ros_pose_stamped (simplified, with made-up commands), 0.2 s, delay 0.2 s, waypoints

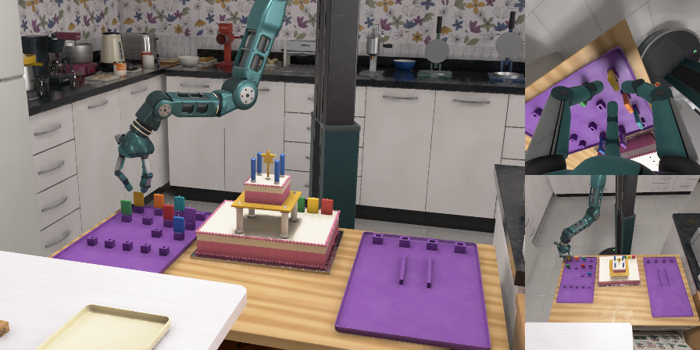R 491 192 88, -1 -1 -100, -99 -12 1, 33, tips 0 -25 153, 21 12 152, -22 13 153. Base. Camera 347 1959 653, -11 -95 -29, -99 12 1
pose: {position: {x: 0.4908, y: 0.1917, z: 0.0884}, orientation: {x: 0.748, y: -0.664, z: -0.001, w: 0.004}}
gripper: {position: 0.0328}
thumb: {thumb_x: 0.0000, thumb_y: -0.0246, thumb_z: 0.1526}
index: {index_x: 0.0213, index_y: 0.0123, index_z: 0.1523}
middle: {middle_x: -0.0217, middle_y: 0.0125, middle_z: 0.1528}
base: {forward: 0.0000, left: 0.0000, turn_left: 0.000}

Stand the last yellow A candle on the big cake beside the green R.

pose: {position: {x: 0.4940, y: 0.1897, z: 0.0882}, orientation: {x: 0.748, y: -0.664, z: 0.001, w: 0.003}}
gripper: {position: 0.0331}
thumb: {thumb_x: 0.0000, thumb_y: -0.0243, thumb_z: 0.1522}
index: {index_x: 0.0209, index_y: 0.0121, index_z: 0.1523}
middle: {middle_x: -0.0217, middle_y: 0.0126, middle_z: 0.1531}
